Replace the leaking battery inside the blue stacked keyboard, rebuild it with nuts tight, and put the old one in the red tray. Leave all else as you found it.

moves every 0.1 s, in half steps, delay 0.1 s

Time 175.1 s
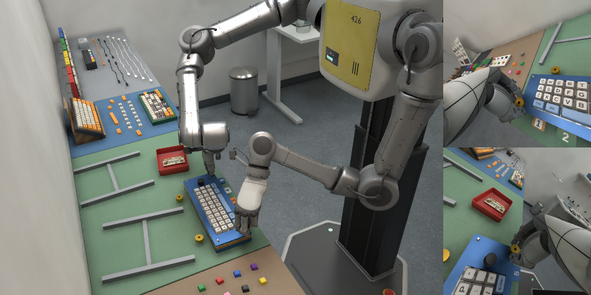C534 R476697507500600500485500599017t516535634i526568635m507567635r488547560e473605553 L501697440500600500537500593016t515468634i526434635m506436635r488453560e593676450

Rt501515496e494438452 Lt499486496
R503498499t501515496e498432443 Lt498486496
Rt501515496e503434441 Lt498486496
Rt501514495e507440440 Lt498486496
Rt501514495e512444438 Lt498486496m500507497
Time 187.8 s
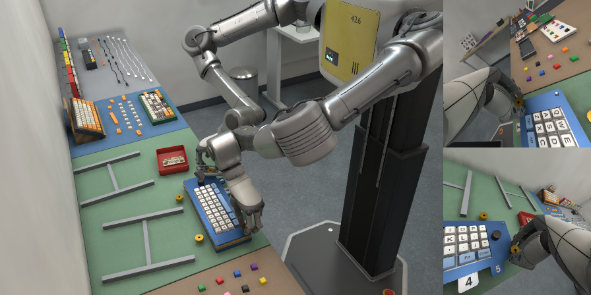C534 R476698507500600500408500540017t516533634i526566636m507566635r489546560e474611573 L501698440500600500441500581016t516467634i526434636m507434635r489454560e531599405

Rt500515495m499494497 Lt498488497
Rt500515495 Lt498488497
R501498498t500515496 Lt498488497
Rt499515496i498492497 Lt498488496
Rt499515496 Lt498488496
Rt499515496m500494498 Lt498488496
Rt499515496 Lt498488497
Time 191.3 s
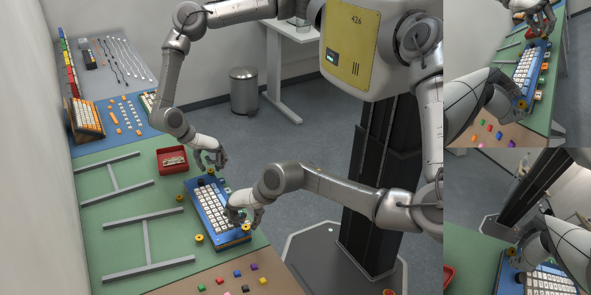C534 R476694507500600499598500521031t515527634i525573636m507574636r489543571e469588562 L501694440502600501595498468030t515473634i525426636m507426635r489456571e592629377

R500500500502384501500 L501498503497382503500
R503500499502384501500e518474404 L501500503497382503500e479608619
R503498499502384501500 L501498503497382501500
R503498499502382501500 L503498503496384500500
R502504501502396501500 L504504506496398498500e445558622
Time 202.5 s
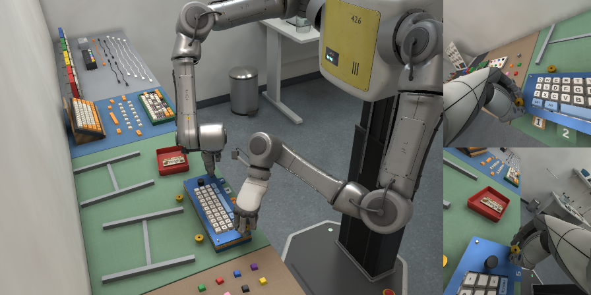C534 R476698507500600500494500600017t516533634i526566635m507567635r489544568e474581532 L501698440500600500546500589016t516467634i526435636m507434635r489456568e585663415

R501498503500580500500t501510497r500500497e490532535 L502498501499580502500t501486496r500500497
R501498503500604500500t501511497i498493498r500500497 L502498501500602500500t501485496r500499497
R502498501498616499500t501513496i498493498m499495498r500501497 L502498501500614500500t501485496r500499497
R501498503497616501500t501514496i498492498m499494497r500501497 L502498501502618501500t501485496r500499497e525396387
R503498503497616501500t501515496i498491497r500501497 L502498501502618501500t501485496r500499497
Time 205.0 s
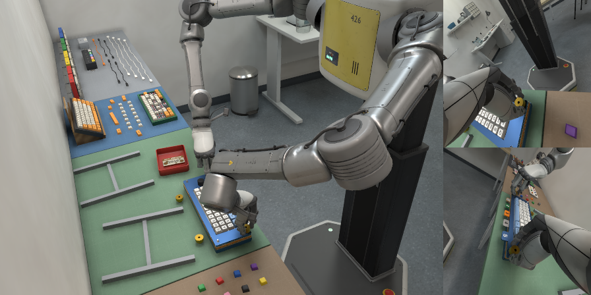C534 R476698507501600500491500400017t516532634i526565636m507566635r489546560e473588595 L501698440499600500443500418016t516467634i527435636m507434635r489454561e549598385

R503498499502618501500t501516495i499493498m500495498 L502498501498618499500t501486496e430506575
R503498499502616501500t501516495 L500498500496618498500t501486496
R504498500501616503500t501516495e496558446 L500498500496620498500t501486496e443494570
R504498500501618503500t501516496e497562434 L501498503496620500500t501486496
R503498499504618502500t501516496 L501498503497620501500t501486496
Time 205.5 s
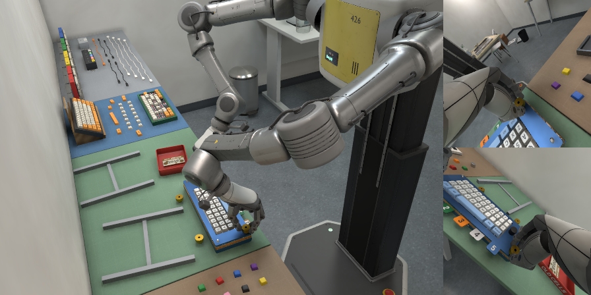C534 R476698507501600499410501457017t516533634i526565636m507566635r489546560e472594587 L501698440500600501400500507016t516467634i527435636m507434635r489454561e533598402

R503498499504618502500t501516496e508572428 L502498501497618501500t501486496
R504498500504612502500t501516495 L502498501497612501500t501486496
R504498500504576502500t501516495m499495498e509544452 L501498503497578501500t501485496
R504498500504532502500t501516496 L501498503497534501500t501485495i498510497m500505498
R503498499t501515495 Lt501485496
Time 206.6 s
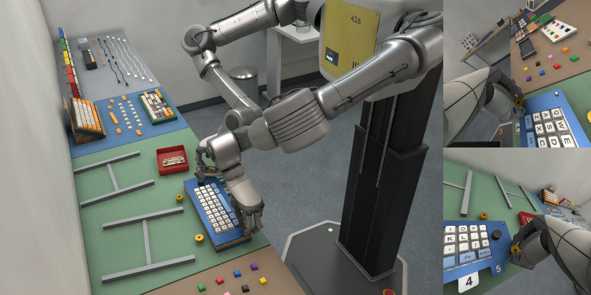C534 R476698507500600500408500540019t515532635i526566636m506567635r489546560e473610572 L501698440500600500441500581018t515468634i527434636m507433635r489454561e528594409

R502494501500502500500t500499499i500501500m500501500 L502492501t500501500
R503486499500496500500t500498500i500503500m500503500 L502486501500498500500t500503500i500498500m500498500
R501472498500478500500t499495500i500508500m500506500r500499503 L502476501500484500500t499506500i499493499m500494500r500501503
R501464498500458500500t499494500i499509500m500508500r500498506 L500468500500464500500t499507500i499490499m500490500r500501506e500482496
R492466492497430501500m500505500r500497507e487436538 L496468498500438500500t499504500m500493501r500502507
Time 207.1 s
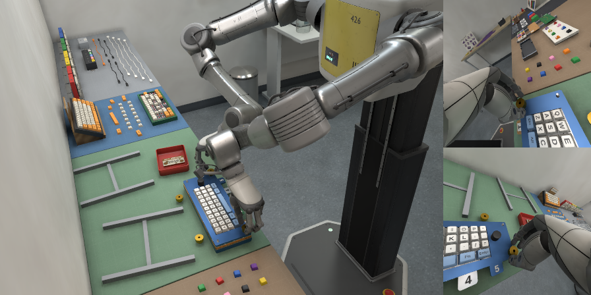C534 R476695507500600500406500535026t515529635i527571636m506571635r489546561e473608573 L501696441500600500438500578025t515472634i527430636m507430635r489454561e528593408

R486474488498406499500i499502499r500498507e488424549 L492472499500416500500t500501500i499497500m500497500r500501506
R476484479500390500500e492422555 L485482500500402500500r500501504
R468492472500384500500r500500503e498432551 L474490500502394501500m500501500r500500503
R458498465498384499500e500438541 L468496500502392501500
R453500461498384499500e500452522 L466498499502392501500r500500501
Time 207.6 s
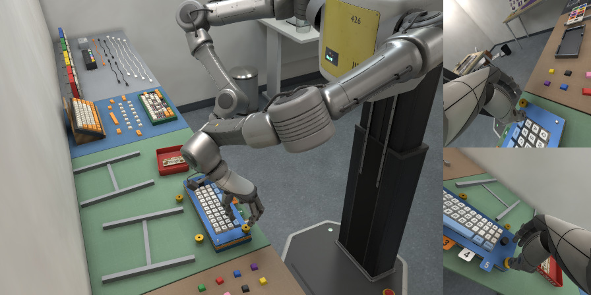C534 R471690503500600501410500455036t514524634i525577635m506576635r489543570e470591584 L498690441499600500401499516036t514475634i526423635m507423635r489456570e530592405

R447502456498384499500t500501500e497466497 L461500499502392501500
R442504452498384499500e493486469 L455502499502392501500
R441506450498386499500e491512442 L449502498502392501500
R444510453499392497500r500500501e493532422 L446506499502392501500
R455516462499414497500 L442504498502392501500
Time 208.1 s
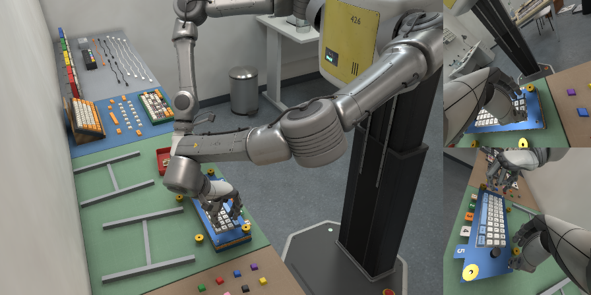C534 R457692491499600501491500400035t514525634i525577635m506576635r489543571e469583580 L486691441500600499430500429036t514475634i526423635m507424636r489456571e535596399

R470526473498440499500 L442506500501392503500e524500473
R486528486498468499500 L448508500501396503500e521492474
R496520494500488500500 L450508501501404503500e514484482
R500512500 L462518502501426503500e504492495
R502506501 L473528502501448503500
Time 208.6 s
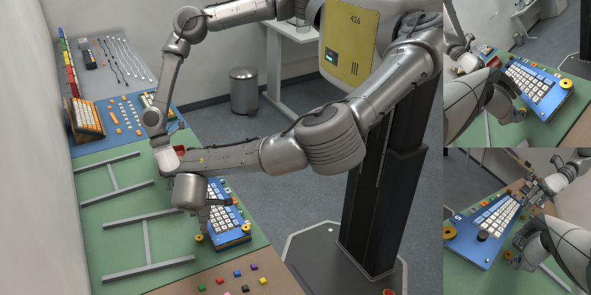C534 R450698485501600500538500408035t514525634i525577635m506576635r489543572e469593567 L471693441501600500514500401036t514475634i526423635m507424636r489456571e540593392

L488528504501472503500
L497524501
L502514501
hold
hold
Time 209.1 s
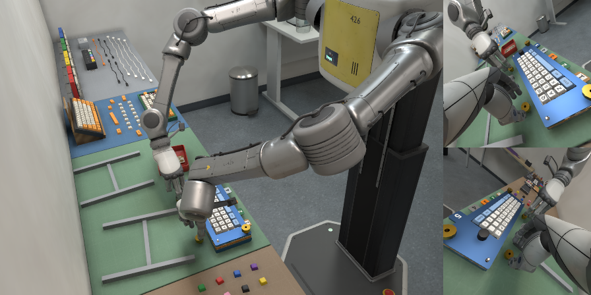C534 R450699485500600500538500407035t514525634i525577635m506576635r489543572e469594566 L467699441500600501538501408036t514475634i526423635m507424636r489456571e540595393

hold
R501504503 L502506501
R503514503 L503514499
R504526502 L502524501
R504532502 L502528501497500501500
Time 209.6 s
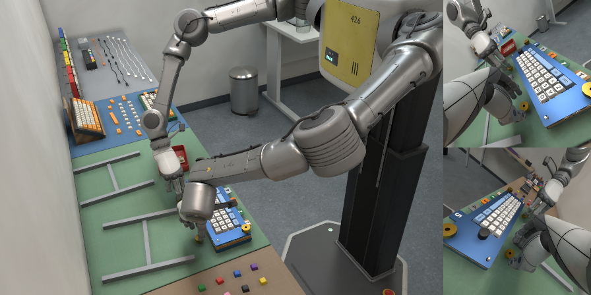C534 R449700486500600500538500407035t514525634i525577635m506576635r489543572e469595566 L467700441500600501538501407036t514475634i526423635m507424636r489456571e540597393

R503526503 L502526501
R504518502 L502520501
R502508501
hold
R504498502
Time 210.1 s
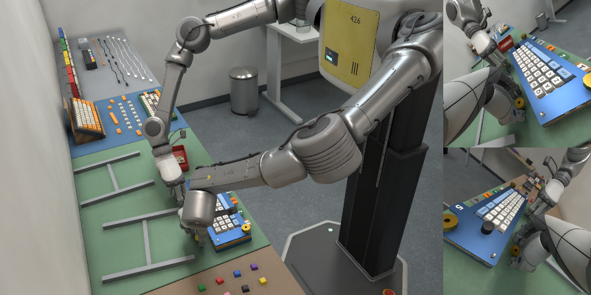C534 R450706486500600500538500407035t514525634i525577635m506576635r489543572e471600565 L467706441500600500538500407036t514475634i526423635m507424636r489456571e540601395

R504498502 L504498500
hold
hold
hold
L501498503e516536498
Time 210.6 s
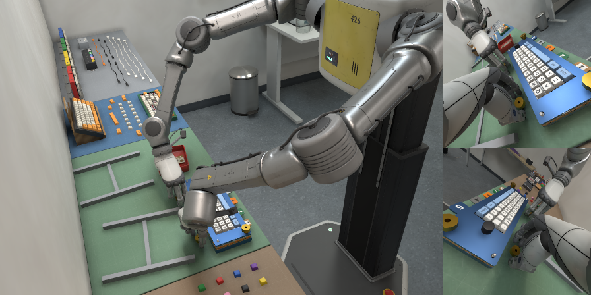C534 R450706486500600500538500407035t514525634i525577635m506576635r489543572e471600565 L467706441500600500538500407036t514475634i526423635m507424636r489456571e540601395

Le529560492
Le535568493
Le538570498
Le536574506
Le533576514
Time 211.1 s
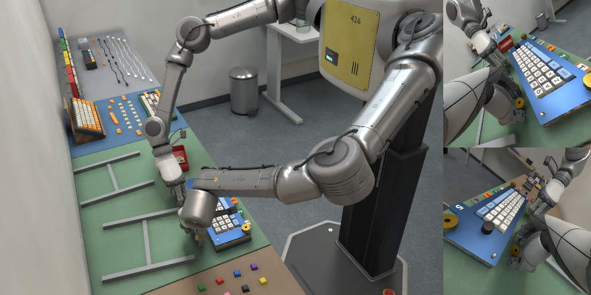C534 R450706486500600500538500407035t514525634i525577635m506576635r489543572e470600565 L467706441500600500538500407036t514475634i526423635m507424636r489456571e547613393

Le530574521
Rt500502500m500499500 Lt500498500i500501500m500502500e526570526
Rt501505500i500496500m500496500 Lt501494500i500505500m500505500e515548521
R502498501500498500500t501505500m500495500 Lm500506500
Rt501505500i500496500m500495500 L502496501t501495500i500505500m500506500
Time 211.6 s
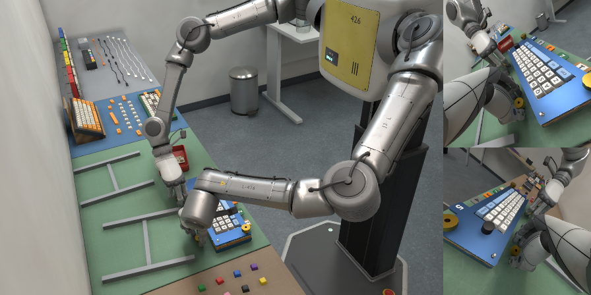C534 R450706486500600500538500407029t515528634i525574635m506573635r489543572e471600565 L467706441500600500538500407029t515472634i526426635m507427636r489456571e555630396

R502498501500500500500t501504500i500496500m500495500 Lt501496500i500505500m500506500
Rt501504500i500496500m500495500 Lt501496500i500505500m500506500
Rt501504500i500496500m500495500 Lt501495500i500505500m500506500
Rt500499500i500496500m501500500 Lt500500499i500506500m500500499
Ri500496500 Lt501494498i499502499m500503498
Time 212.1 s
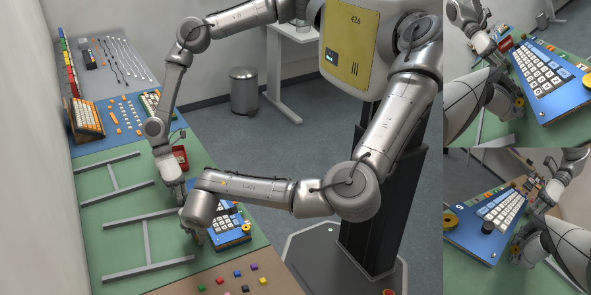C534 R450706486500600500538500408019t516533635i525568635m507568636r489543572e471600565 L467706441500600500538500407018t515468635i526433636m507434636r489456571e555630396

Rt500502499i500501500m500499499 Lt501488496i499503498m500505497r500500497
Rt501509498i500499500m499496499r500500499 Lt501487497
Rt501513497i499497499m499494498r500500497 Lt501489497i499504498r500500497
Rt501512497m500494498 Lt501490498i499505499m499506498r500500497
R502494501t501510498i499495499r500500497 L502492501t501490498r500500497
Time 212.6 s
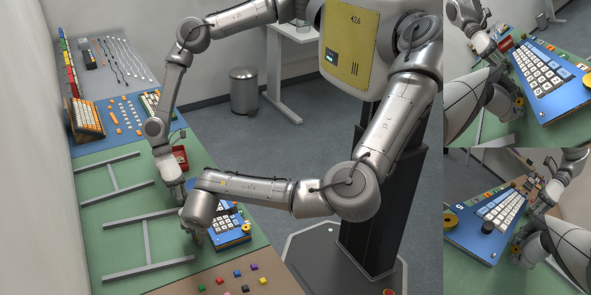C534 R450706486500600500538500408017t516534634i525568635m506568635r489543570e470600565 L467706441500600500538500407017t516467634i525433635m507434635r489456568e555630396

R502486501t501510497i499495498r500500497 L502486501t501490498r500500497
R502470501499488502500t501510497r500500497 L502470501500490500500
R504454502499472502500t501511497m500493497r500500497 L504456502500478500500t501490497r500499497
R504438502500448500500t501512497r500501497 L505440498500458500500t501490497
R505432504500428500500t501513496i499494498m499492497r500501497 L509436495500440500500t501489497r500499497e541488463
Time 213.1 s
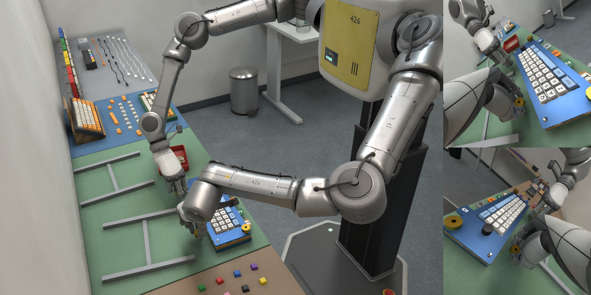C534 R450700486499600500550500413017t516534634i525567635m507567635r489543565e470597564 L467700441500600499547499412017t516467634i525433636m506434635r489456563e557628393

R506444507501408498500t501514496r500501497 L513446495502420501500t501488497i499506498r500499498e555512471
R507464514503398499500t501514496 L519464495502406501500t501486496i499507498m500507497e564552496
R510482517503392499500t501514496r500501498 L523484492501396503500t501486496r500499499
R513492521502388501500t500514496e527542409 L527494487499392502500t501486496
R514498523502386501500t500514496r500502499e528540416 L529500486499390502500t500486496
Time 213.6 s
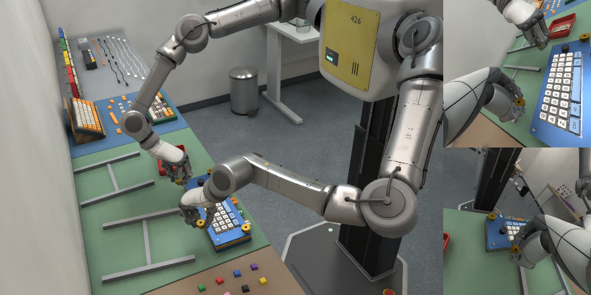C534 R451690489500600499598500480017t516534634i525567635m506567635r489545561e471594548 L471690438500600500595500470017t516467634i526433635m506434635r489454560e572636389

R514500525503388499500t500514496 L527502487499388502500t500486496
R514498525503388499500t500514496e520500435 L527502487498388499500t500486496
R512498522504386502500t500514496e514482450 L527502487498388499500t500486496
R512500524504386502500t500514496 L527502487498392499500t500486496
R512500524502388501500t500514496e503458477 L528504490499400497500t500486496
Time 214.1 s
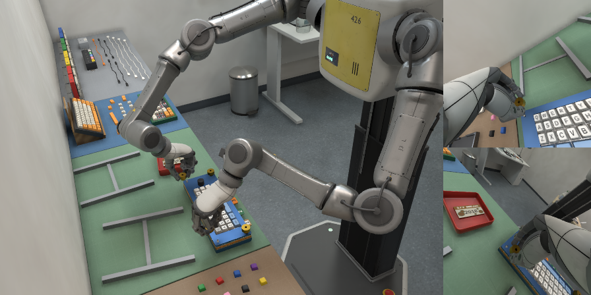C534 R453690494500600499570501572017t516534634i525567635m506567635r489547560e475594533 L477690434499600501578500562017t516467634i526433635m506434635r489454560e577657409

R512498522502392501500t500514496e500454485 L522502494497422497500t500486496
R511498520502398501500t500514496 L516502498497446497500t500486496
R508498516502420501500t499514496 L509502499497472497500t500486496
R509498510502446501500t499514496 Lt500486496
R507498505500472500500t499514496 Lt500486496
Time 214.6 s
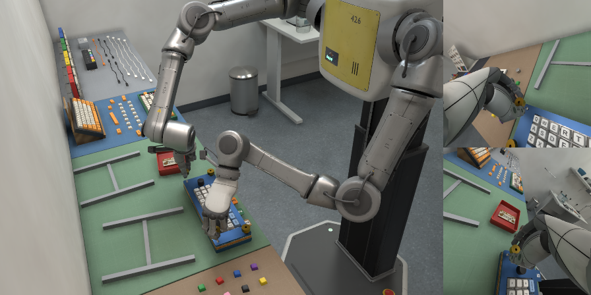C534 R455691499500600500494500600017t516534634i525567635m506567635r489547560e475581531 L481690432499600500537500593017t516467634i526433635m506434635r489454560e571663426

Rt499514496 Lt500486496
R501498503t499514496 Lt500486496
Rt499514496 Lt500486496
Rt499514496 L504498502t500486496
R501508498t499514496 L506508502t500486496
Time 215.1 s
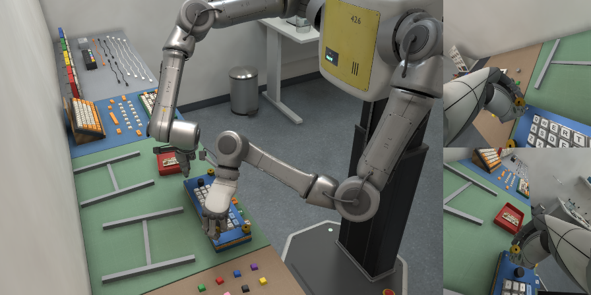C534 R456691500500600500486500599017t516534634i525567635m506567635r489547560e475579530 L481691432500600500537500593017t516467634i526433635m506434635r489454560e571663426

R500520496t498514496 L506520502t499486496
R501522498t498514496 L503522503t499486496
R500516500t498514496 L504516502t499486496
R502510501t498514496 L504510502t499486496
R504508502t498514496 L502508501t499486496
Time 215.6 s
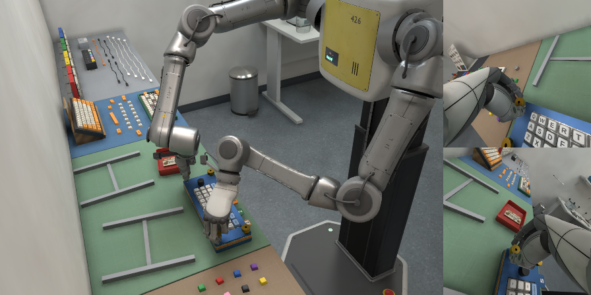C534 R455695499500600500486500599017t516534634i525567635m506567635r489547560e475583529 L482695433500600500537500593017t516467634i526433635m506434635r489454560e572664427

R504506502t498514496 L502506501t499486496
R502506501t498514496 L502506501t499486496
R502504501t498514496 L502504501t499486496
Rt498514496 L501504503t499486496
R501500503t497514496e499514502 Lt499486496
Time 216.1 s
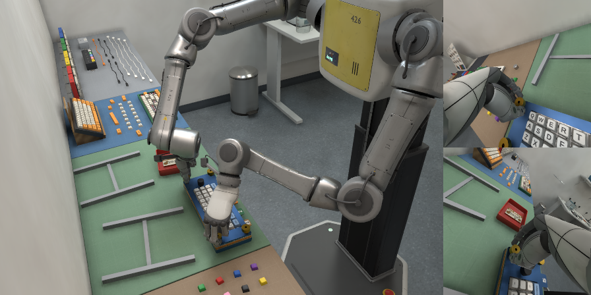C534 R455697499500600500486500599017t516534634i525567635m506567635r489547560e476585529 L482697433500600500537500593017t516467634i526433635m506434635r489454560e573664427

Rt497513496e499512502 Lt499486496
Rt497513496 Lt499486496
Rt497513496 Lt499486496i499508497
Rt497513496 Lt499487496e493494491
Rt497513496 Lt498486496e486476462
Rt497513496 L501496503t498487496e474456431
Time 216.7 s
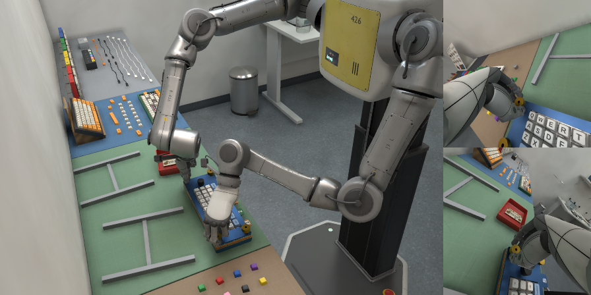C534 R455697499500600500486500599017t516534634i525567635m506567635r489547560e475585530 L482697433500600500537500593016t516466634i526433635m506434635r489454560e573664426

Rt497513496 Lt498487496e467440417
Rt496513496 Lt498487496e460430419
Rt496513496 Lt498487496e455422425
Rt496513496 Lt498487496e454416433
Rt496513496 Lt498487496e450412443
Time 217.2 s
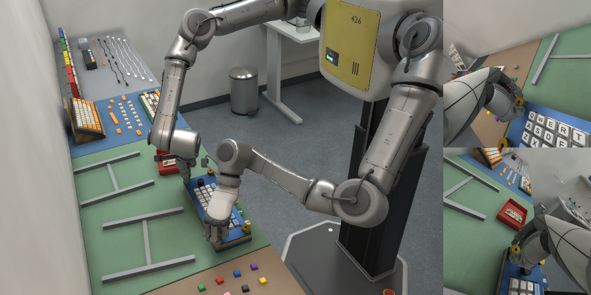C534 R455697499500600500486500599017t516534634i525567635m506567635r489547560e475585530 L482697433499600499537501593016t516466634i526433635m506434635r489454560e565649408

Rt496513496 Lt498487496e446406452
Rt496513496 Lt498487496e442402461
Rt496513496 Lt498487496e440400471
Rt496513496m501492497 Lt498487496e440398484
Rt495513496 L500498504t498487496e440396495
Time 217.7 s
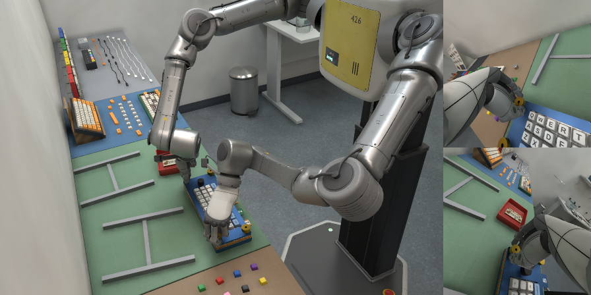C534 R455697499500600500486500599017t516534634i525567635m506567635r489547560e475585530 L482697433499600499537501593016t516466634i526433635m506434635r489454560e552626396

R502498501500502500500t495513496 L501498503503504499500t498487496e447410502
R501498503500508500500t495513496 L501496503501510498500t498487496e472444499
R501498503500522500500t495513496 L501496503501522498500t498487496m500507498
R501498503500540500500t495514496m499492497 L501498503500540500500t498487496
R501498503500562500500t495514496 L502498501500562500500t498487496e522472468
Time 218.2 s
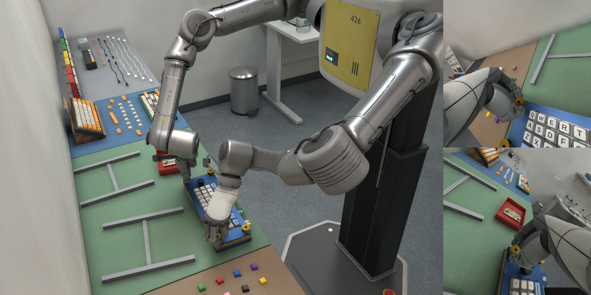C534 R455697499500600500493500600017t516534634i525567635m508567635r489547560e475586530 L482697433500600500544500590016t516466634i526433635m506434635r489454560e543607394

R501498503499588502500t495514496 L500498500500588500500t498487496
R501498503499608502500t495514496 L499498502500608500500t498487496e541450448
R501498503500616500500t495514496 L502498501502616501500t498486496i499507498
R501498503498616499500t495514496 L502496501502618501500t498486496i499506498e542452457
R502498505498616499500t495513496 L501498503502618501500t498486496
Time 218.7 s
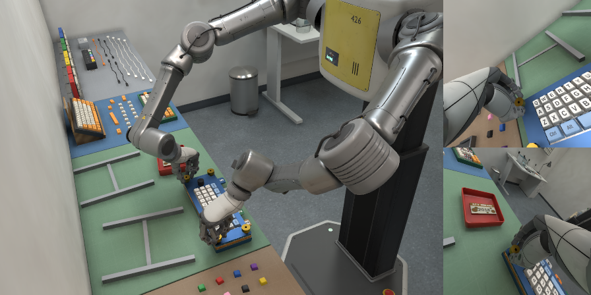C534 R455697499499600501565500576017t516534634i525567635m507567635r489547560e475598536 L481697432500600499594500533016t516467634i526434635m507435636r489454560e552598383

R502498505498618499500t495513496 L501498503502620501500t498486496
R502498505498616499500t495513496 L501498503502618501500t498486496
R502498505497616501500t495514496 L501498503502618501500t498486496
R505498504497618501500t495514496 L502498501501618498500t498486496e457502530
R505498504497618501500t495513496e496492620 L502498501501618498500t498486496
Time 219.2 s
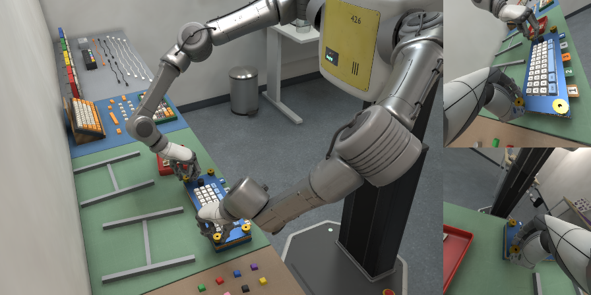C534 R455697499500600501598500482017t516534634i525567635m507567635r489547560e471603559 L481697432499600499576500435016t516467634i526434635m507435636r489454560e554589380

R503498503497618501500t495514496i500495499 L502498501499618497500t497486496
R503498503497616501500t495514496 L502498501501618498500t497486496
R506498502497616501500t495514496 L502498501499616497500t497486496m500507497
R506498500497616501500t495513496 L502498501498616499500t497486496
R507498499497616501500t495513495 L502498501498616499500t497487496
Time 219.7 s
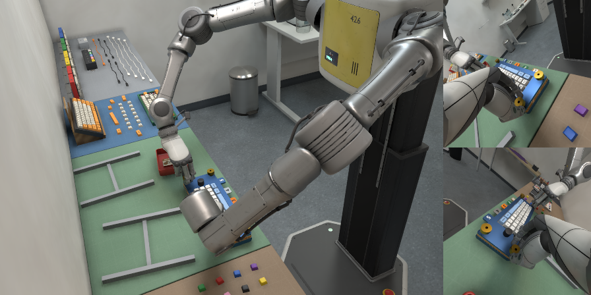C534 R455698500500600501534501406017t516534634i526567635m507567635r489547560e472598586 L481697432499600500482500402016t516466634i526433635m507434636r489454560e539594394

R508498497497618501500t495513495 L504498502499616497500t497487496
R507496494497618501500t495513496e480422418 L504498502496616498500t497487496e446536599
R504496495499616502500t495515496e488466430 L502498501496616498500t497486496
R503496497503616503500t495516495i499498499e496526462 L504498502498616499500t497487496e465510574
R506498500505616504500t496518495i499499500m500496498e502562475 L504498502498618499500t497487496
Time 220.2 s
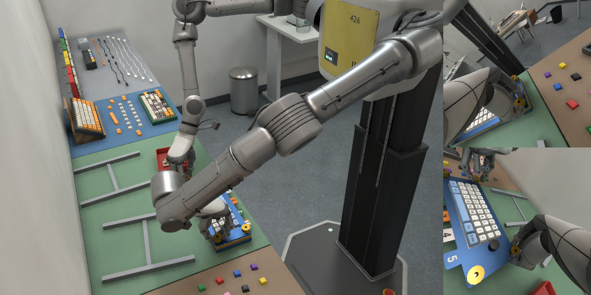C534 R455697499502600498436500423017t515531635i526564634m507565635r489547560e469582578 L481697433499600501406500465016t516466634i526433635m507434636r489454560e525599416

R506500502504616502500t496518495m500495498 L504500502497618501500t497487496e474474543
R506498500504616502500t495516495m500494497 L502498501497618501500t497486496
R505498498504618502500t495515496i499496499e505548420 L502498501497618501500t497486496
R505498498504600502500t495515495 L502498501498600499500t497486496e489456517
R505498498504556502500t495515495 L502498501500556500500t497486496
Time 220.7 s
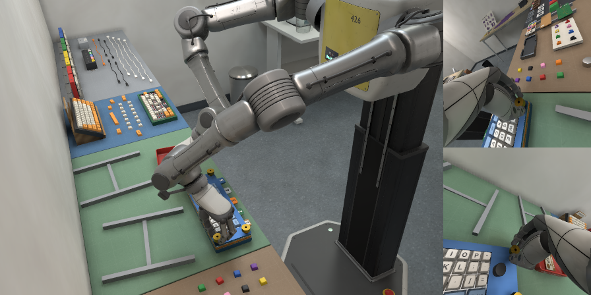C534 R455698499501600498401501516017t516533634i525566635m507566635r489547560e469595568 L481697433500600500423500563016t516467634i526433635m507434636r489454560e519590425

Rt495515495 L502498501500520500500t497486496
Rt495514496 Lt497486496
R504498500502500501500t495514496 Lt497486496
Rt495514496 Lt497486496
Rt495514496 Lt497486496
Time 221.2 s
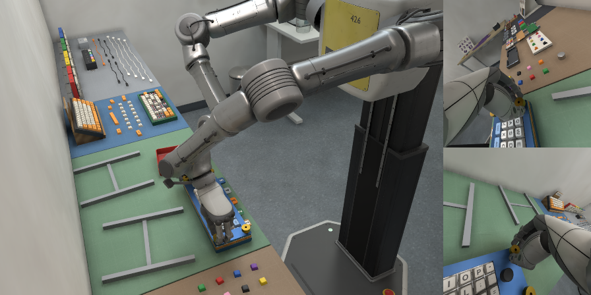C534 R456698499500600499408500540017t516534634i525567635m507567635r489547560e470598562 L481697433500600500442500581016t516467634i526433635m507434636r489454560e518586426

Rt497508498i500497499m500495498 Lt498492498i499504499m500504498
R502498501500498500500t499501500i500499500m500499500 L502498501501496503500t500499500i500501500m500501500
R502496501500496500500t500499500i500501500m500501500 L502496501501494503500t500501500i500499500m500499500
R502494501500494500500 L502494501500492500500
R502490501500486500500t500499500i500501500 L502490501500486500500i500499500m500499500
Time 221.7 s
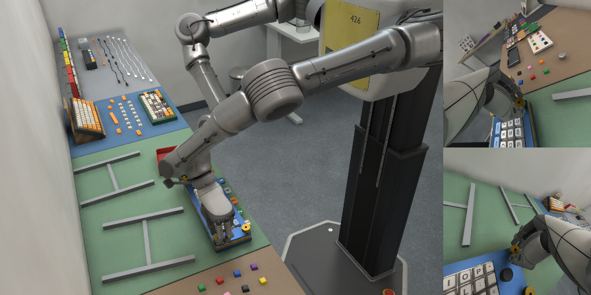C534 R456697499500600500408500539020t515532634i526568635m507568635r489547560e470598562 L481697433500600500440500580020t515468634i526432635m507433636r489454560e518586426

R502482501500474500500i500501500m500501500 L502484501500472500500t500501500i500499500
R502478501500452500500t499496500i500504500m500504500 L504480500502452501500t499504500i500496500m500497499
R502484501500422500500i500504500m500505500r500498504e495462550 L504486500501420503500i500495500m500493499r500502504
R502494501500398500500r500497507e497458566 L502494501499396502500m500494499r500501506
R502498501500386500500i500502500r500497507e501462572 L502500501500386500500m500497500r500501507
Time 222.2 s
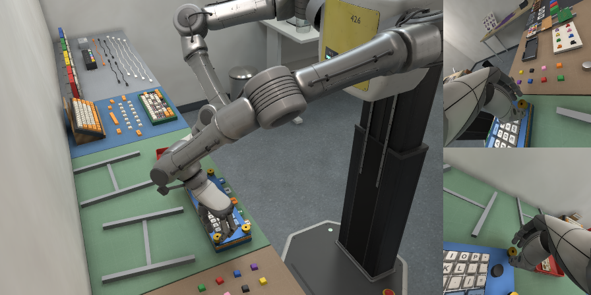C534 R456694499500600500400500496028t515528634i526572635m508573635r489545563e469592569 L481694433499600500411500546028t515472634i526428635m507427635r489455562e520589423

R502498501498382499500m499500500r500499506e504466569 L504500500502384501500r500501506
R502498501498382499500r500500504 L505500498502384501500r500501505
R504496502498382499500 L505500498502384501500
R503498503498382499500 L505500498502384501500
R501498503499384497500r500500501 L504500500503384503500
